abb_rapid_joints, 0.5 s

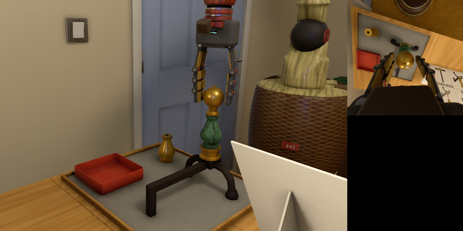R joints 17 6 39 81 0 54 164, 581 -168 259, 0 0 -100, 2 100 0, 62. Torso joints 266. Camera 1298 69 428, -86 -42 -29, -44 90 3
MoveAbsJ [17.2,6.4,38.7,80.9,0.4,53.9,163.6], vmax, fine, tool0;
g_MoveTo 62.1;
Set_torso [265.6];

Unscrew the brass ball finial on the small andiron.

MoveAbsJ [17.2,5.7,40.0,79.9,0.3,54.2,166.7], vmax, fine, tool0;
